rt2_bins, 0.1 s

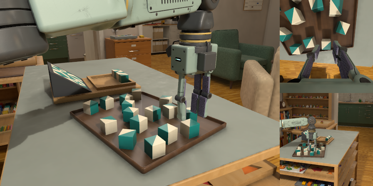R 766 -165 69, 0 0 -100, 100 10 0, 40. Base. Camera 472 -538 272, 38 86 -33, 91 -41 -2

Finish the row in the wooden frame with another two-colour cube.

0 128 128 122 128 128 128 171 128 128 128
